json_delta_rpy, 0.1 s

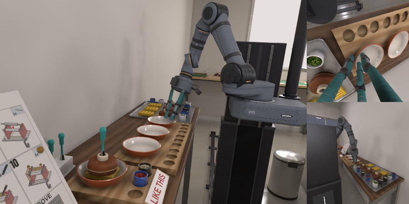R 104 -374 48, 34 -23 -91, 86 47 20, 26. Base. Camera 1154 -192 359, -94 -24 -22, -26 96 5

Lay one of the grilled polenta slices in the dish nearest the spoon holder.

{"arm": {"position": {"x": -6.5, "y": -5.0, "z": 6.7}, "rotation": {"roll": 0.4, "pitch": 0.6, "yaw": 2.5}}}
